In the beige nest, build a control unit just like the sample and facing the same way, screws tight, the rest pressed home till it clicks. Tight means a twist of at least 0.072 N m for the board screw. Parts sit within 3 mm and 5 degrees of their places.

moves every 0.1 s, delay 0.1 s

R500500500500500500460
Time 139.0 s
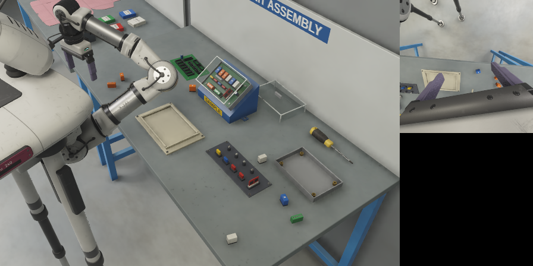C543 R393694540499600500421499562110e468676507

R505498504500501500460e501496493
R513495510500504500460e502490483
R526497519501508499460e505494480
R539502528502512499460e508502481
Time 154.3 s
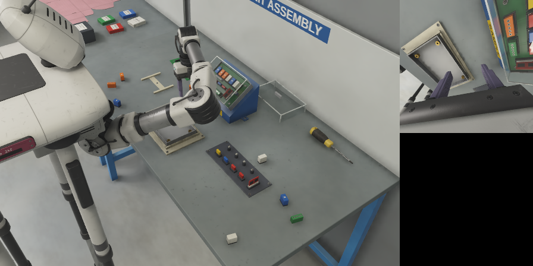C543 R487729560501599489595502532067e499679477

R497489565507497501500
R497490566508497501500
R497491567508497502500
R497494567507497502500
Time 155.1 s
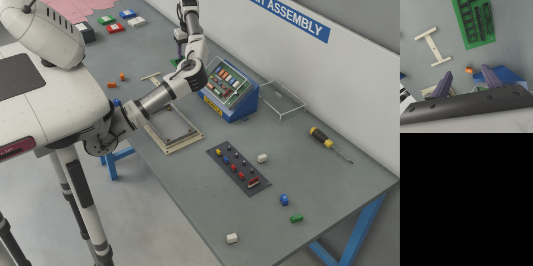C543 R483723617494599509591502541067e489684523

R497531557507497502500
R499541547507497502500
R500546532507498502500
R500545518506498501500
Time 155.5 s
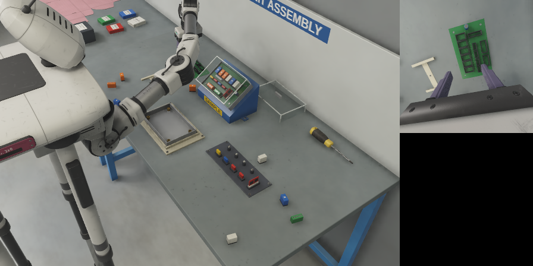C543 R481735641490598517589501545067e478694542

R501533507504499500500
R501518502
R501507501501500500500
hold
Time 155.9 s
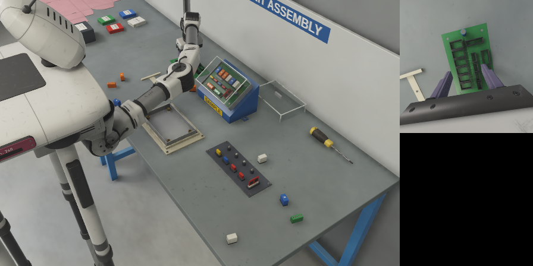C543 R481749646488597522588500547067e479702543

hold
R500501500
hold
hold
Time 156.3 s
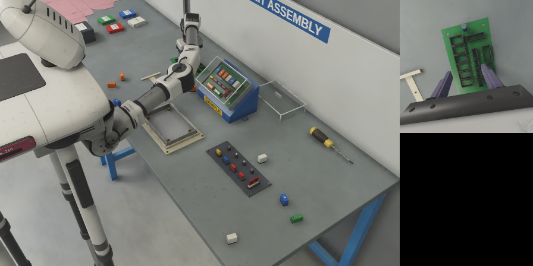C543 R481750646488597523588500547067e479702543

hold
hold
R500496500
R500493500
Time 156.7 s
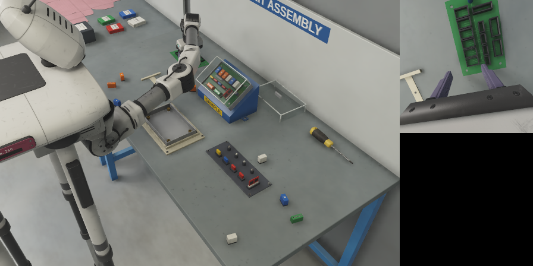C543 R481750646488597523588500547067e479702543

R500493500
R500496500
R500498500
hold
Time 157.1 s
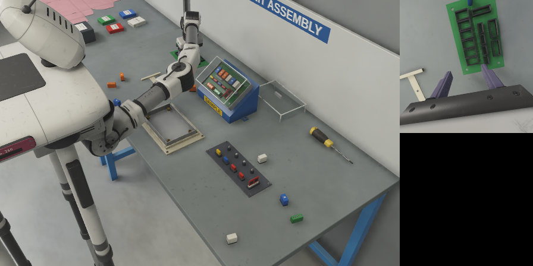C543 R481747646488597523588500547067e479701543

hold
hold
B499502500
B499508500
B498517500
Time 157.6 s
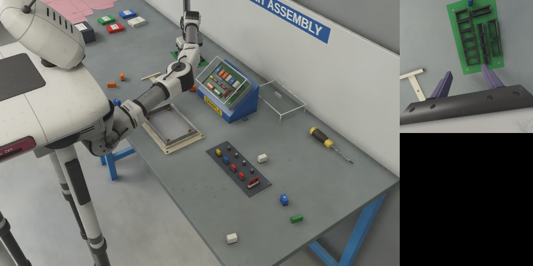C543 R480747646488597523588500547067e479701543

B497525500
B496532500
B495535500
B495537500
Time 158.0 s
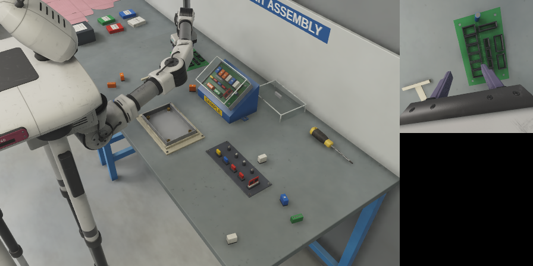C543 R473747655488597523588500547067e472701551

B496535500
B496532500
B497525500
B498518499
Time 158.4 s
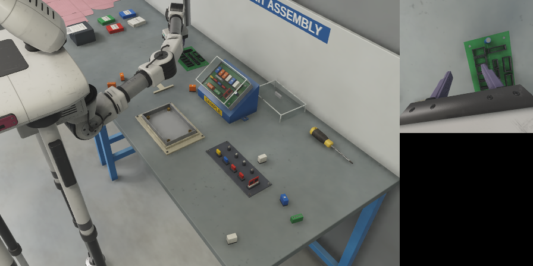C543 R463747666488597523588500547067e462701562

B499509499
hold
hold
R508498495 B500500500
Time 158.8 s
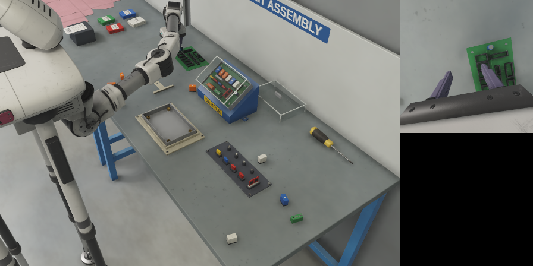C543 R461747669488597523588500547067e459701566

R517498489
R529498481
R537500476
R536503477500499500500
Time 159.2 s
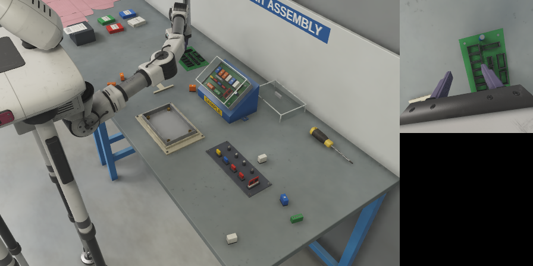C543 R470746663488597523588500547067e463701562

R528506482
R516506490
R507506496
hold
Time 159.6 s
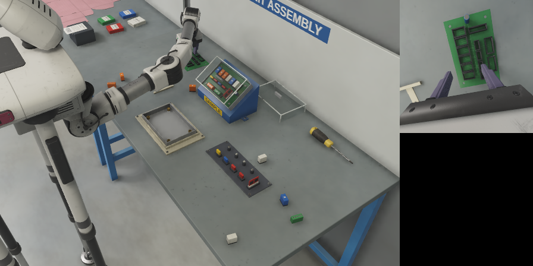C543 R480748657488597523588500548067e468702555

hold
hold
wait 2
R499504509500500501500
R498507517
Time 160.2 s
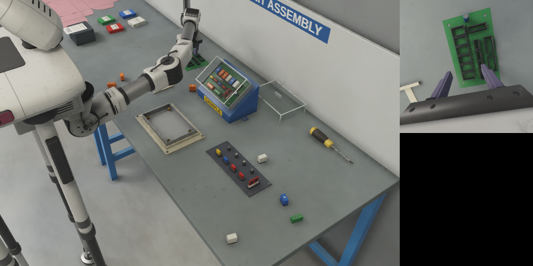C543 R481749657488597523588500547067e468702555

R497510519
R498509516
R499509512
R499509509
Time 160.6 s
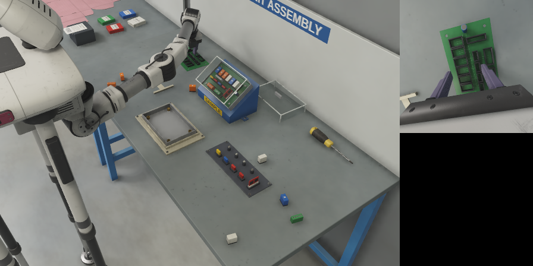C543 R479753664487597523588501548067e461705564

R499507506500501500500
R499503503
hold
R501500500
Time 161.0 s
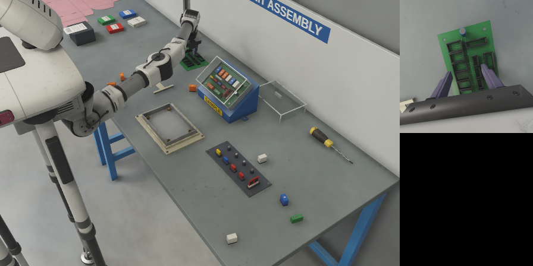C543 R479756666487597523588501547067e458706567

hold
hold
R500501500
R500502499500499499500
R500504500
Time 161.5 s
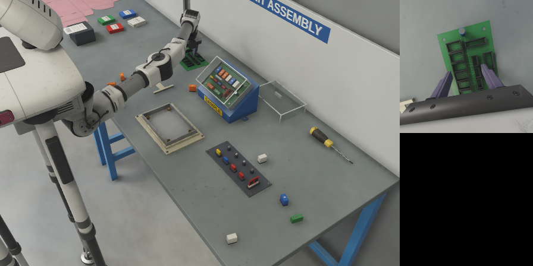C543 R479756666487597523588501547067e458706567

R500505501
R499505501
hold
R500501500
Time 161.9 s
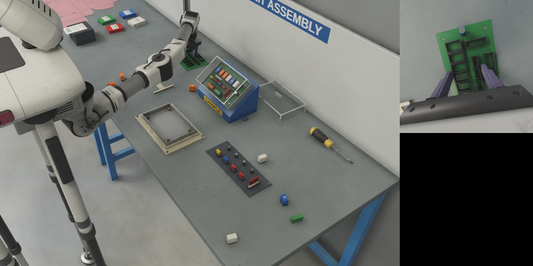C543 R479758667488597523588500548067e458707567

hold
hold
R500500500500500500460
R500500500500500500460
R500500500500500500460
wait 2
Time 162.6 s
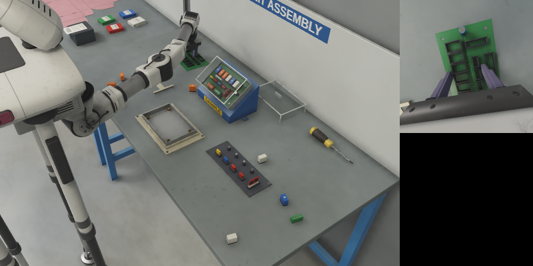C543 R479758667488597523588500548063e458707567

R501500500500500500490
R500498500500500500490
R500495500500500500490
R500488498500504500500
R500478495500510500500
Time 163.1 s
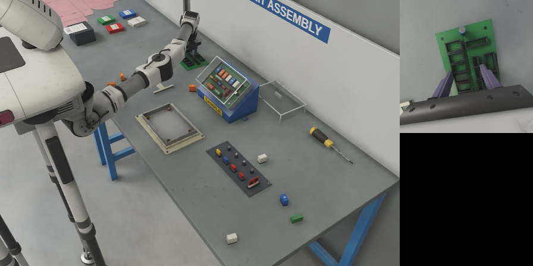C543 R479757667488597523588500548063e458707567

R500468486500518500500
R499462474500527500500
R499460461501534500500
R497462451501538501500
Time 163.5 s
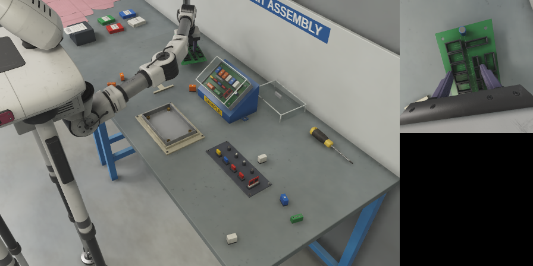C543 R479745661495597525597500523063e466699558

R496466444500539501500
R496470440499540501500
R496472439499540501500e510477450
R496473438499540501500e510492456
